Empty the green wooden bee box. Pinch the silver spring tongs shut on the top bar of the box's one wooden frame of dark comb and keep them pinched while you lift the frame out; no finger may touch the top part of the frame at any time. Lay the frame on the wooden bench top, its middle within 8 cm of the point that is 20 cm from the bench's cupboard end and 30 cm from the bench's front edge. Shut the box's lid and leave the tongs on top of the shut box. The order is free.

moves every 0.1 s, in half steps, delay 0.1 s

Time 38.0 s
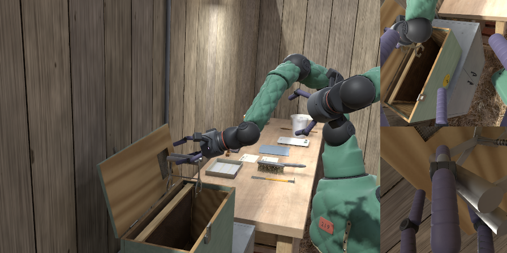C515 R498616610413541529538591486062e598545650 L583567557474543587595495531102e677522539

hold
hold
hold
hold
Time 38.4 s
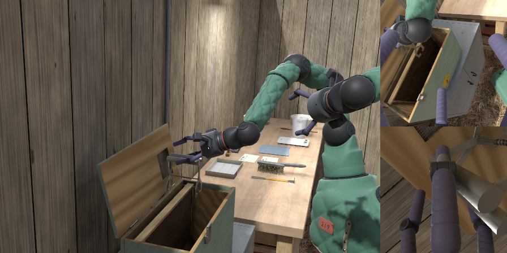C515 R498616610413541529538591486062e598545650 L583567557474543587595495531102e677522539

hold
hold
hold
hold
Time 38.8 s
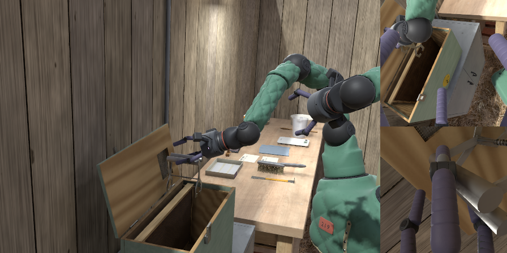C515 R498616610413541529538591486062e598545650 L583567557474543587595495531102e677522539

hold
hold
hold
hold
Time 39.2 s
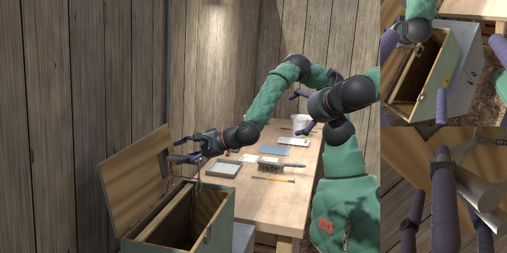C515 R498616610413541529538591486062e598545650 L583567557474543587595495531102e677522539

hold
hold
hold
hold
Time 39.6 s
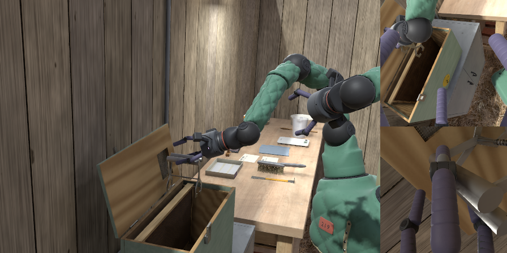C515 R498616610413541529538591486062e598545650 L583567557474543587595495531102e677522539

hold
hold
hold
hold
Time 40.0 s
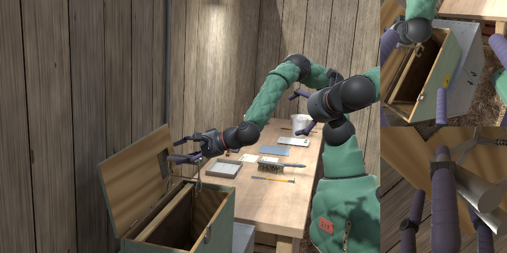C515 R498616610413541529538591486062e598545650 L583567557474543587595495531102e677522539

hold
hold
hold
hold
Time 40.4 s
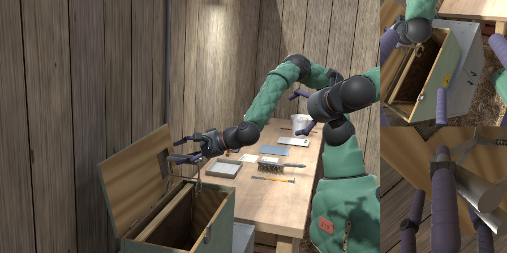C515 R498616610413541529538591486062e598545650 L583567557474543587595495531102e677522539

hold
hold
hold
hold
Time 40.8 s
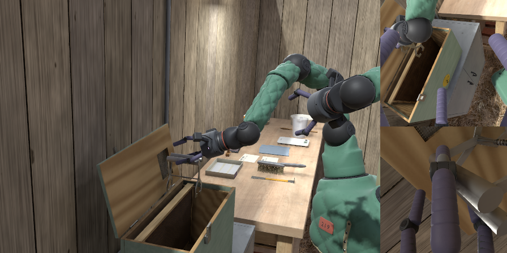C515 R498616610413541529538591486062e598545650 L583567557474543587595495531102e677522539

hold
hold
hold
hold
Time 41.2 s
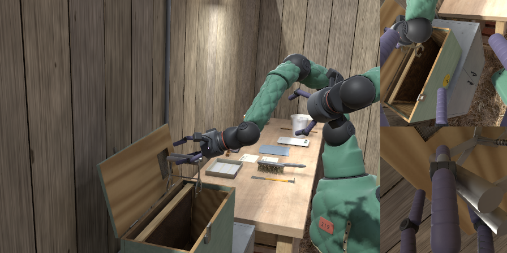C515 R498616610413541529538591486062e598545650 L583567557474543587595495531102e677522539

hold
hold
hold
hold
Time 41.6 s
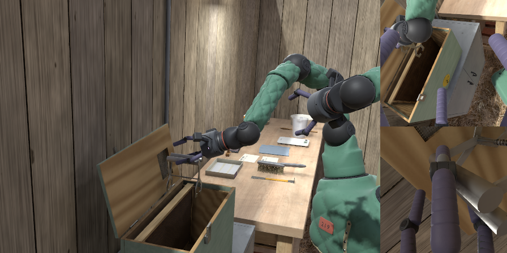C515 R498616610413541529538591486062e598545650 L583567557474543587595495531102e677522539

hold
hold
hold
hold
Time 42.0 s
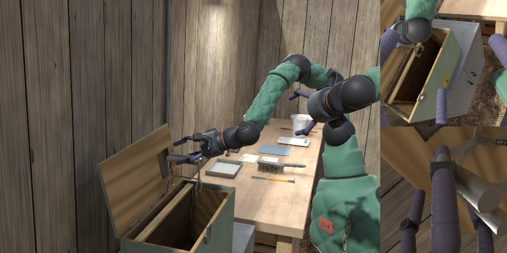C515 R498616610413541529538591486062e598545650 L583567557474543587595495531102e677522539

hold
hold
hold
hold
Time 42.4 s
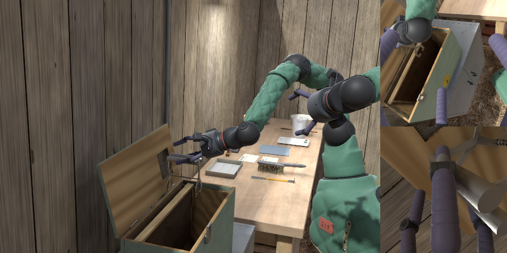C515 R498616610413541529538591486062e598545650 L583567557474543587595495531102e677522539

hold
hold
hold
hold
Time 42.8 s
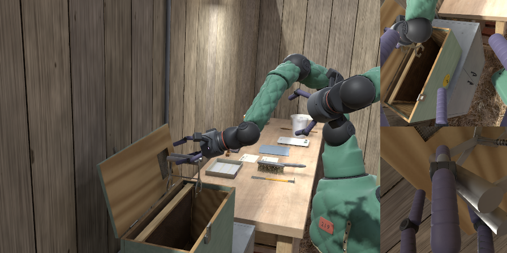C515 R498616610413541529538591486062e598545650 L583567557474543587595495531102e677522539

hold
hold
hold
hold
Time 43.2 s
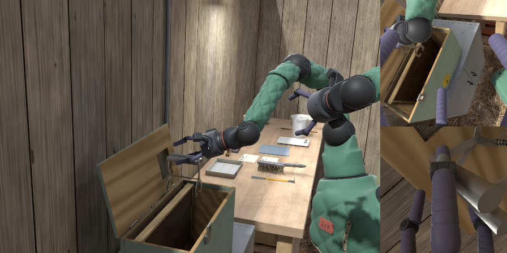C515 R498616610413541529538591486062e598545650 L583567557474543587595495531102e677522539

hold
hold
hold
hold
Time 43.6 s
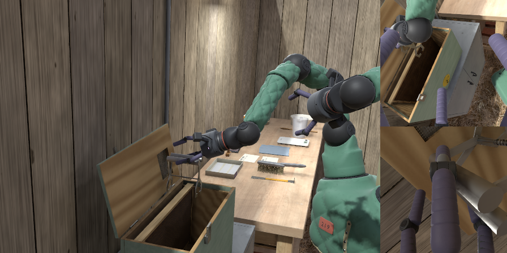C515 R498616610413541529538591486062e598545650 L583567557474543587595495531102e677522539

R503502503
R503510503499502499500
R503524503
R500532503497504500500
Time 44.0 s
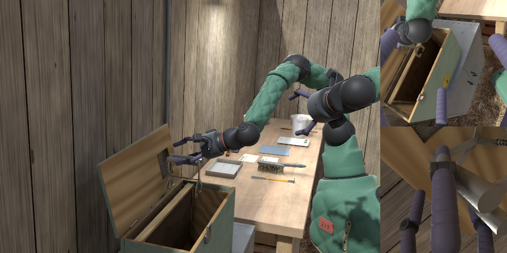C515 R498617610414541529538591486062e598545650 L583567557474543587595495531102e677522539

R500538503
R501540501
R503538503
R503534503499498499500
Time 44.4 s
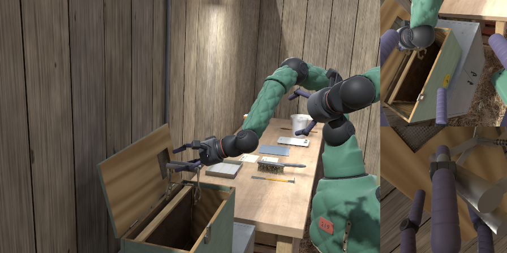C515 R497624610414541530538591484062e596548648 L582567557474543587595495531102e677522539

R503526505500492500500
R505518507500484500500
R505510510500474500500
R506504511500468500500
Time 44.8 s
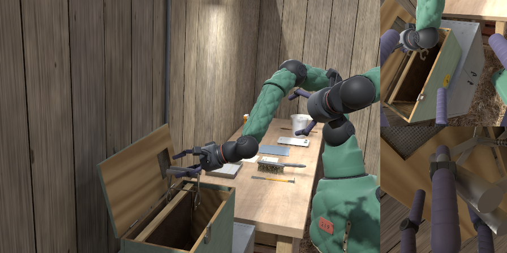C515 R497628610413541526539591486062e595550648 L583567557474542587595495531102e677522539

R506498514499464499500
R511498512499460499500
R511496512500460500500
R512496511500460500500
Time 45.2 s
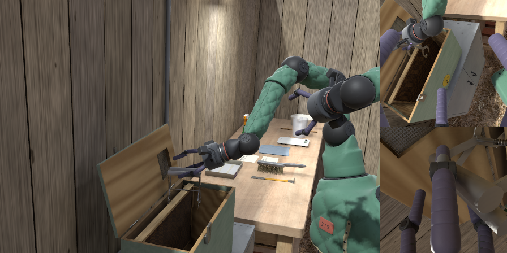C515 R498629612409541508541591494062e598548656 L583567557474542587595495531102e677522539

R512496511500460500500
R511496512500460500500
R511496512500460500500
R511496512501460501500
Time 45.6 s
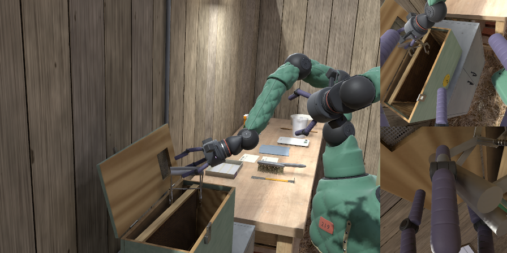C515 R499629613410541488541591502062e603546664 L583567557474542587595495531102e677523539

R508486509501466501500
R508478509500472500500
R505460507500480500500
R503448503500484500500
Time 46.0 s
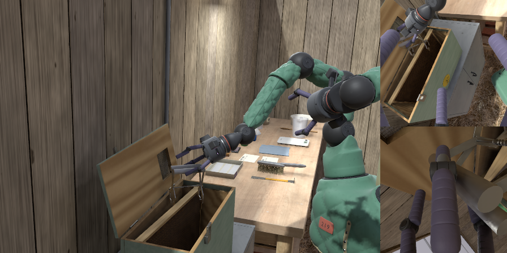C515 R500627615414541471540591510062e607545670 L582567558474543587595495531102e677523539

R500444492500484500500
R495448479500478500500
R491462468500472500500
R487476464501468501500
